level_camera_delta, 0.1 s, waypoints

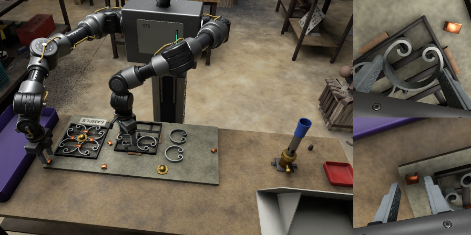R -519 878 686, 0 100 0, 14 0 99, 38. L -200 872 802, 0 100 -1, -64 0 77, 86. Base. Camera 1798, 2 68 73, 100 -2 0

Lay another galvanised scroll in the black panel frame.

R500500500501499500500 L500500500500500500489 B500500500
